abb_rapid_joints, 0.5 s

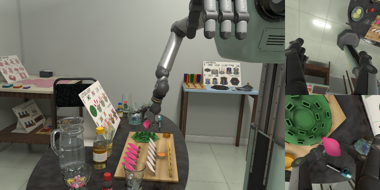R joints 56 79 -119 110 -18 -44 150, 321 -492 70, 26 -28 -92, 62 -68 38, 36, tips 0 -29 145, 23 96 135, 0 25 147, -23 93 136. L joints 4 134 5 123 -69 40 -138, 376 413 550, 0 0 -100, 0 -100 0, 126, tips 0 76 145, 23 -74 147, 0 -74 147, -23 -74 147. Torso joints 881. Base. Camera 537 823 530, -14 -97 -22, -99 13 3
T_ROB_R: MoveAbsJ [56.5,78.7,-119.2,109.6,-17.7,-43.6,149.8], vmax, fine, tool0;
T_ROB_R: g_MoveTo 36.4;
T_ROB_R: Set_thumb [0.0,-28.8,144.8];
T_ROB_R: Set_index [23.0,96.0,134.9];
T_ROB_R: Set_middle [0.0,25.3,146.7];
T_ROB_R: Set_ring [-23.0,92.7,136.4];
T_ROB_L: MoveAbsJ [3.7,133.6,5.3,123.4,-69.1,40.3,-138.2], vmax, fine, tool0;
T_ROB_L: g_MoveTo 126.1;
T_ROB_L: Set_thumb [0.0,75.7,144.9];
T_ROB_L: Set_index [23.0,-74.1,146.5];
T_ROB_L: Set_middle [0.0,-74.1,146.5];
T_ROB_L: Set_ring [-23.0,-74.1,146.5];
Set_torso [880.5];
Set_base [0.0,0.0,0.0];

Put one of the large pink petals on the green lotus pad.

T_ROB_R: MoveAbsJ [55.6,77.8,-119.4,108.6,-16.4,-43.6,149.9], vmax, fine, tool0;
T_ROB_R: g_MoveTo 21.7;
T_ROB_R: Set_thumb [0.0,-26.7,144.1];
T_ROB_R: Set_index [23.0,97.2,133.5];
T_ROB_R: Set_middle [0.0,21.5,145.9];
T_ROB_R: Set_ring [-23.0,92.7,136.3];
Set_base [0.0,0.1,0.0];
